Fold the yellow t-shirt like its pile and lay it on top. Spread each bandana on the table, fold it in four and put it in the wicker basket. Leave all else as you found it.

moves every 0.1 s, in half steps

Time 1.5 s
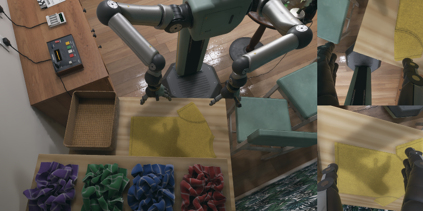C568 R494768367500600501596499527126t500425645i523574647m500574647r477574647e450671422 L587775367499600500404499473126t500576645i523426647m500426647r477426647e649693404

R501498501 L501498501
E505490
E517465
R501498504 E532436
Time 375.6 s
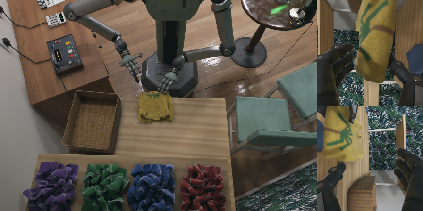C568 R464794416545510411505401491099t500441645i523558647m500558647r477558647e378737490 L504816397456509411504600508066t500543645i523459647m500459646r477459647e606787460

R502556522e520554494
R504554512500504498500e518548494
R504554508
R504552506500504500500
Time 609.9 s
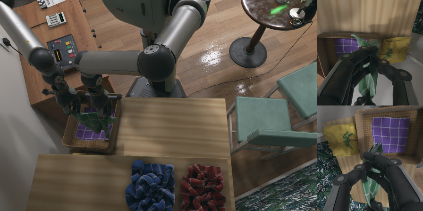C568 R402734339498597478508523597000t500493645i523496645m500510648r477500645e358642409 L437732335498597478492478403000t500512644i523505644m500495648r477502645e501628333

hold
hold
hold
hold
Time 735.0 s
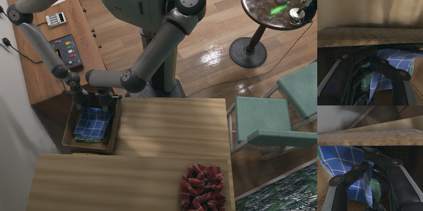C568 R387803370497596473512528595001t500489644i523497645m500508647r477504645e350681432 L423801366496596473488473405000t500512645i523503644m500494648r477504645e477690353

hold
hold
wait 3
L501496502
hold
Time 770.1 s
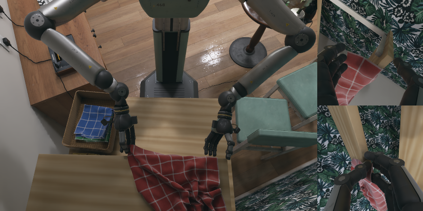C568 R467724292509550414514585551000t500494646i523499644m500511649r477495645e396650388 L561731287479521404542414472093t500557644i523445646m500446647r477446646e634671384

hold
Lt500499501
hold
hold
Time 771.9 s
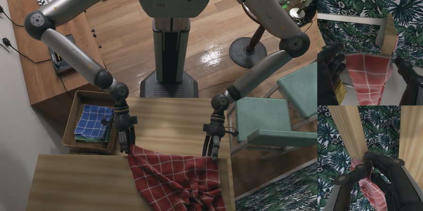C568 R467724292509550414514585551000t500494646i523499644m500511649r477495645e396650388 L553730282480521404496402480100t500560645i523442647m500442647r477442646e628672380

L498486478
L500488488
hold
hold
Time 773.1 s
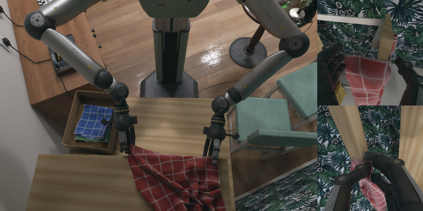C568 R467724292509550414514585551000t500494646i523499644m500511649r477495645e396650389 L553730280480521404496402480102t500561645i523440647m500441647r477441646e627672379

L498514500t500510500i500491500m500490500r500490500
L500510498t500508501i500489500m500490500r500491501
L502510498t500508500m500492500r500492500
L500510500
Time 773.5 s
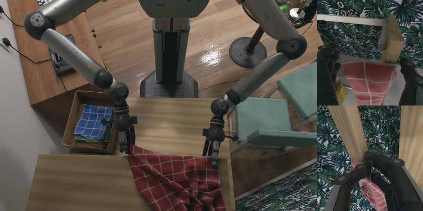C568 R467724292509550414514585551000t500494646i523499644m500511649r477495645e396650389 L553732279480521404496402480123t500570645i523429647m500430647r477430647e625673378

L500506500
L500502498
L500498498t500501500
L500494500
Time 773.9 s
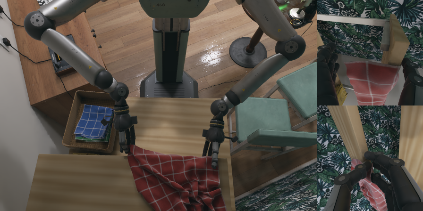C568 R467724292509550414514585551000t500494646i523499644m500511649r477495645e396650389 L553733278480521404496402480126t500573645i523428647m500428647r477428647e625674378

hold
hold
hold
L500492502t500499500i500502500m500501500r500502500
L500486502t500495500i500505500m500504500r500505500
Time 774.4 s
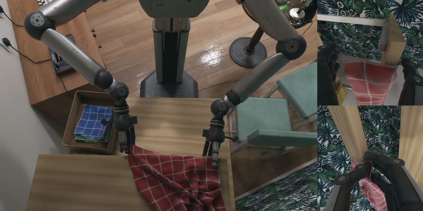C568 R467724292509550414514585551000t500494646i523499644m500511649r477495645e396650389 L553732278480521404496402480126t500573645i523429647m500428647r477429647e625674378

L500480504t500492500i500508500m500507500r500508500
L500478508t500490500i500505500m500510500r500505500
L502476512t500497500i500505500m500503500r500505500
L502478516t500499500i500503500m500503500r500504500
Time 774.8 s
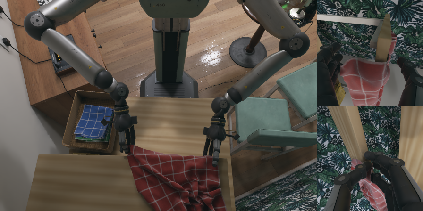C568 R467724292509550414514585551000t500494646i523499644m500511649r477495645e396650389 L553728279480521404496402480110t500565645i523437647m500437647r477437647e627671379

L500482522t500500499i500503500m500502500r500503500
L500484522t500498500
L502490514t500501500m500499500
Lt500496501i500503500m500501500r500503500
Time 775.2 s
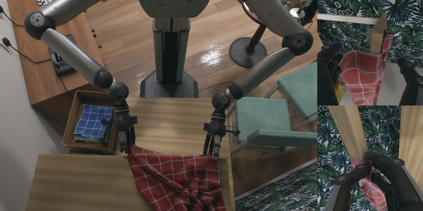C568 R467724292509550414514585551000t500494646i523499644m500511649r477495645e396650389 L553725283480521404496402480108t500565645i523439647m500439647r477439647e629670381

Lt500498500i500500499r500501500
Lt500495500i500502500r500502500
Lt500499499i500499500m500499499r500499500
L500498504t500501499i500501500r500501500
L496498508t500498499i500505500m500502499r500504500
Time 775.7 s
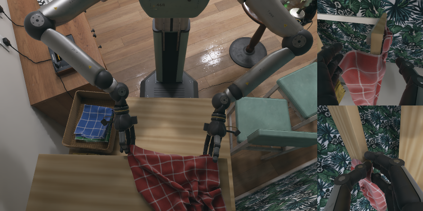C568 R467724292509550414514585551000t500494646i523499644m500511649r477495645e396650388 L553725283480521404496402480105t500562645i523440647m500439647r477440647e629670381

L492498510t500494500i500509500m500506500r500507500
L488500514t500491500i500511500m500510500r500510500
L488498518t500489500i500511500m500511500r500511500e492496492
L488496522i500511500m500512500r500512500e494496494
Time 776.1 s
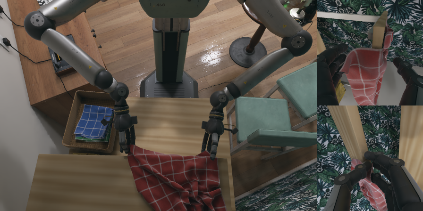C568 R467724292509550414514585551000t500494646i523499644m500511649r477495645e396650389 L551725285480521404496402480093t500556645i523449646m500446646r477448647e629670380

L490496522t500493500i500512500m500512500r500512500
L494498522t500494500i500512500m500512500r500512500
L498498520t500493500i500512500m500512500r500512500
L500498516t500492500i500505500m500512500r500510500
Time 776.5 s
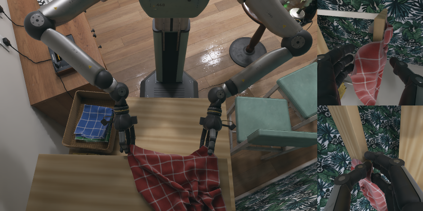C568 R467724292509550414514585551000t500494646i523499644m500511649r477495645e396650389 L549725289480521404496402480072t500549645i523463646m500459646r477462647e629670380

L500500514t500491500i500505500m500505500r500505500
L500500512t500490500i500504500m500505500r500504500
L500500508t500489500m500503500r500502500
L500502506t500498500i500501500m500502500r500502500
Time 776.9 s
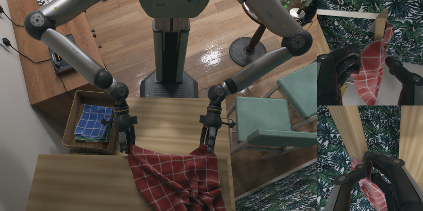C568 R467724292509550414514585551000t500494646i523499644m500511649r477495645e396650389 L550725291480521404496402480052t500538645i523469647m500468647r477469647e629671380

L500504504t500499500
L500504504t500498500i500501500m500501500
L500504504t500499500i500501500
L500504504t500495499i500503499m500502499r500503499
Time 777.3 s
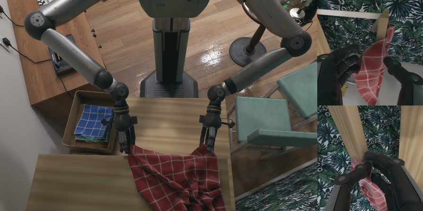C568 R467724292509550414514585551000t500494646i523499644m500511649r477495645e396650389 L550727292480521404496402480049t500536645i523470647m500469647r477470647e629671380

L502506504t500498500i500501500m500501500r500500499
L502506504r500501500
L500504504t500495499i500502500m500502500r500502500
L500504504t500498500i500499500m500500501r500499500
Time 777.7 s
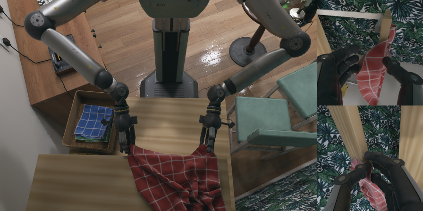C568 R467724292509550414514585551000t500494646i523499644m500511649r477495645e396650389 L550728292480521404496402480045t500533645i523471646m500470646r477471646e628672380

L500504504m500499500r500498500
L500502504m500499500r500498500
hold
hold
L498500504
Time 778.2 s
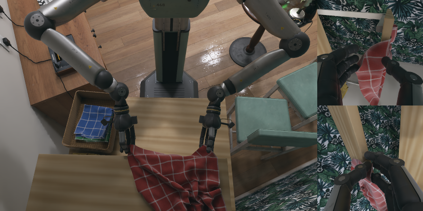C568 R467724292509550414514585551000t500494646i523499644m500511649r477495645e396650389 L550729292480521404496402480044t500532645i523470646m500470646r477470646e628673380

L496504504t500496500i500504500m500504500r500503500
L496506504t500495500m500505500r500504500
L494504506i500504500
L494504506t500495500i500504500m500505500r500504500
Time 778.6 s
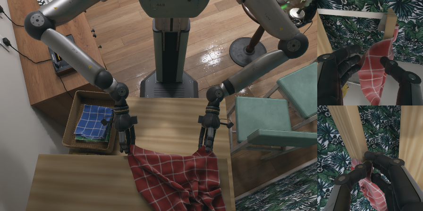C568 R467724292509550414514585551000t500494646i523499644m500511649r477495645e396650389 L549730292480521404496402480038t500529645i523473646m500473646r477473646e627674380

L496504506t500496500i500504500m500505500r500504500
L498502504t500496500i500504500r500504500
L500502504t500496500i500504500m500505500r500504500
Lt500496500i500504500m500505500r500504500
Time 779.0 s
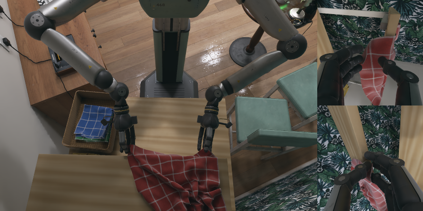C568 R467724292509550414514585551000t500494646i523499644m500511649r477495645e396650389 L548731293480521404496402480027t500524645i523478646m500479646r477478646e627675380

L500502504t500496500i500504500r500504500
L500504504t500496500i500504500m500505500r500504500
L500504504t500496500i500504500m500505500r500504500e500510504
L500504504t500496500i500504500m500505500r500504500e502516508
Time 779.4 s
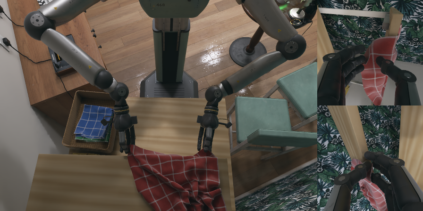C568 R467724292509550414514585551000t500494646i523499644m500511649r477495645e396650389 L548732293480521404496402480018t500520645i523482646m500484646r477482646e626676380

L502504504t500496500i500504500m500505500r500504500e502516508
L502504504t500496500i500504500m500505500r500504500
L500502504t500496500i500504500m500505500r500504500
Lt500496500i500504500m500505500r500504500
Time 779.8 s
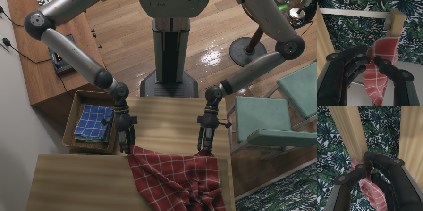C568 R467724292509550414514585551000t500494646i523499644m500511649r477495645e397650388 L548733294480521404496402480008t500516645i523487646m500490647r477486646e627678381

Lt500496500i500504500m500505500r500504500
Lt500496500i500504500m500505500r500504500
Lt500496500i500504500m500505500r500504500
Lt500496500i500504500m500505500r500504500
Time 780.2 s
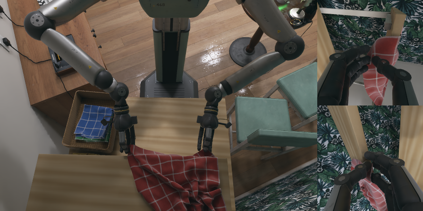C568 R467724292509550414514585551000t500494646i523499644m500511649r477495645e397650388 L548733294480521404496402480000t500512645i523491646m500494647r477491646e627678381

Lt500495500i500504500m500506499r500504500
Li500505500m500505499r500504500
R502498504500500502500 L502494502502500500500t500498499i500505500m500503498r500504500
R504496504498498502500 L504488502t500499499i500505500m500503498r500504500
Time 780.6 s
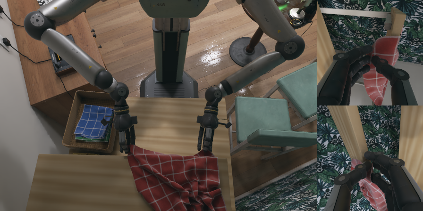C568 R467724292509550414513585551000t500494646i523499644m500511649r477495645e397650388 L548733293480521404496402479000t500511646i523496647m500494648r477495646e627678381

R504494506496496504500 L506482502504502498500i500504500r500504500
R504494508496496504500 L506478502504502498500t500495498i500500499m500505498r500500499
R506490508494496504500 L508472500506500498500t500491497i500501499m500507498r500501499
R506488508492494506500 L508468500508502498500t500488495i500503498m500509497r500502498
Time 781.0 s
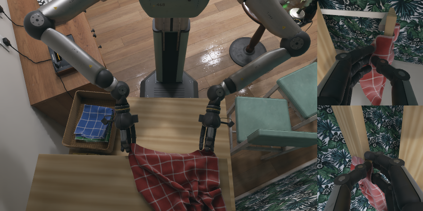C568 R468723293510547413509587548000t500494646i523499644m500511649r477495645e396650389 L550729293479525405494403476000t500510645i523499646m500495648r477498646e631673383

R506486508492492508500 L510462500508502500500t500488495m500509496
R508482510492492508500 L508460500508502498500r500503499
R508478512490492508500 L508454500510502498500m500510496
R506474510488492508500 L508452500512502498500
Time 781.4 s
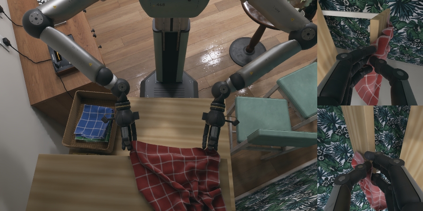C568 R470720294513543411502590544000t500494646i523499644m500511649r477495645e395649390 L551722293478530407493405471000t500507644i523501645m500494648r477500644e636667386

R504474510490490508500e492506510 L506452502510502498500
R502472510490492508500e488508512 L504452502508502498500e512466506
R502470508492494504500 L502452502
R502464506494498500500 L500452502498500500500
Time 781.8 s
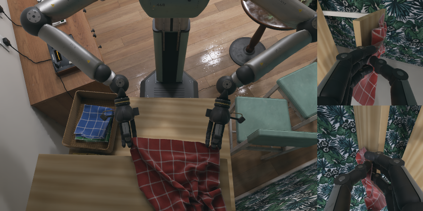C568 R471713296516537409494593537000t500494646i523499644m500511649r477495645e393649393 L552710292478536410491407465000t500507644i523501645m500494648r477501644e640660388

R502460508494500500500 L500456506496500500500
R504456508494500500500 L500452506496500500500
R502454506496500498500 L500452506496500502500
R500450506496500498500 L498454508494500502500
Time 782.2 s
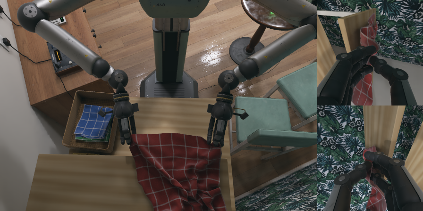C568 R471705296516534407494594533000t500494646i523499644m500511649r477495645e391647395 L552701293478534409492406467000t500507644i523501645m500494648r477501644e641657390

R500446508494500500500 L498452508
R500448508494500500500 L498452508496500500500
R500448508496500498500e496478508 L500452508494500500500e502480502
R500448508496500498500 L500452508494500502500
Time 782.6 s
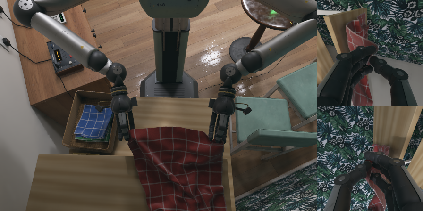C568 R471692298516530406495595530000t500494646i523499644m500511649r477495645e389643398 L552689295477530407493405471000t500507644i523501645m500494648r477501644e643653391

R502448508496500500500 L500454510496500502500
R502452510496500500500 L500456510496500500500
R500452512494500498500 L498452510496500500500t500491496
R500452512494500498500 L498452512494500502500
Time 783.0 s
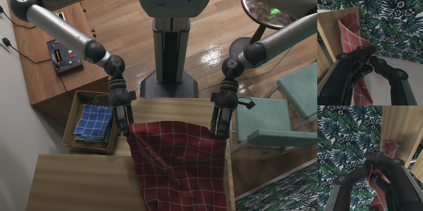C568 R471681299517526405496596526000t500494646i523499644m500511649r477495645e388640401 L552680296477527406493404474000t500507644i523501645m500494648r477501644e644650392

R500454514494500500500 L498454514494500502500
R502454516494500500500 L500456514496500500500
R502454516e498480510 L500452516494500500500
R502456518496500498500e500478508 L500456518494500502500
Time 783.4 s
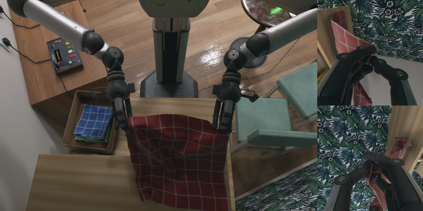C568 R471672302517523404496597523000t500494646i523499644m500511649r477495645e387636403 L552670299477522405494403478000t500507644i523501645m500494648r477501644e645647394

R502454520494500498500 L500454518496500502500
R502456520494500500500 L500454518496500502500e500478502
R500456520494500500500 L498454520494500500500e500480502
R500456520 L498458520494500500500e500482502
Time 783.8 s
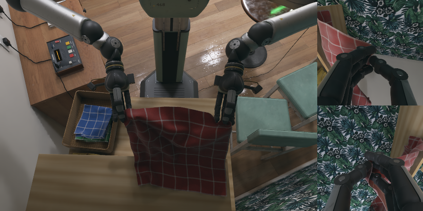C568 R472662305517519403497598518000t500494646i523499644m500511649r477495645e386633406 L552660303476518405495402482000t500507644i523501645m500493648r477501644e645643395

R500454520496500498500 L500456520496500502500
R502456522494500498500 L500456522496500502500
R502456522494502500500 L500456522496500500500
R500458522496502500500 L500456522496500500500t500491496
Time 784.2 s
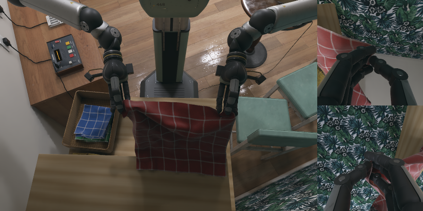C568 R472652310517515403497599515000t500494646i523499644m500511649r477495645e386629408 L552650307476515404496401485000t500506644i523501645m500493648r477501644e645639396

R500456524496500498500 L500458522496500502500
R500458524496500500500 L500458524496498502500
R502460524496500500500 L500458524496498500500i500501500
R500464524 L500462524496500500500
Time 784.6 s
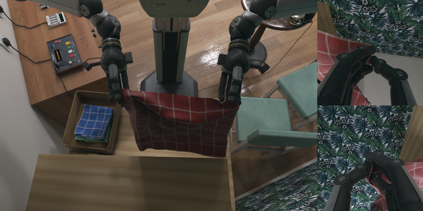C568 R472644314517512402498599512000t500494646i523499644m500511649r477495645e386626410 L552642311476512404497401488000t500506644i523501645m500493649r477501644e645634397

R500468522496500500500 L500468522496500500500m500512495
R502472520 L500472520
R502476518e504482506 L500474516498500500500i500501499r500501500
R500478516498500498500e506482506 L500478514
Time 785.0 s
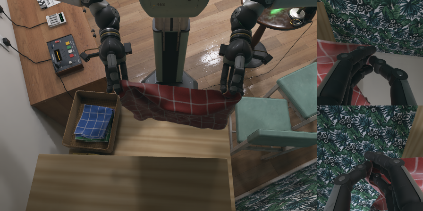C568 R472637318518510402498599510000t500494646i523499644m500511649r477495645e386622412 L552635315476510403497400490000t500506644i523502645m500493649r477501644e644631398

R500484512 L500484512498500500500
R500488510498500500500 L500488510
Li500501500
L498496504
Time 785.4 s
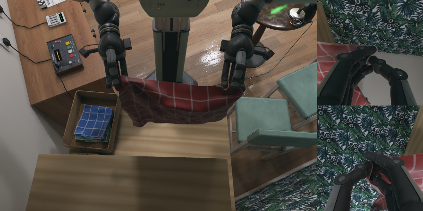C568 R472635320518509402499600509000t500494646i523499644m500511649r477495645e386621413 L552633317476509403497400491000t500506644i523502644m500493649r477502644e644630398

hold
hold
hold
hold
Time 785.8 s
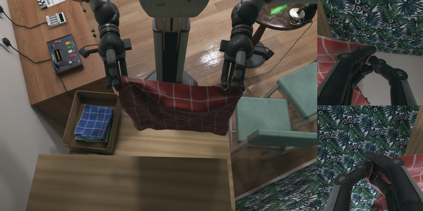C568 R472635319517509402498600509000t500494646i523499644m500511649r477495645e386621413 L552633317476509403498400491000t500506644i523502645m500493649r477502644e644629398

hold
hold
hold
hold
